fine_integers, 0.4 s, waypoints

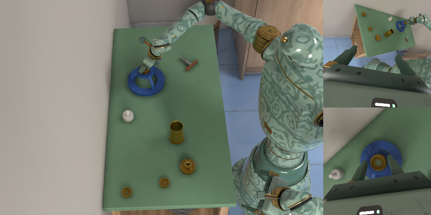R 510 -549 122, 32 -35 -88, -75 -66 -2, 58. L 469 328 389, 25 -70 -67, -70 -61 38, 110. Base. Camera 941 795 1698, -21 -55 -81, -92 40 -4
50950,-54927,12223,26127,-11982,6745,5802,46893,32821,38927,22690,-8185,6837,11000,0,0,0

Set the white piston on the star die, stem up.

55288,-49242,14225,27596,-9122,7803,5402,46843,32827,38950,22689,-8187,6843,11000,6,6,-1
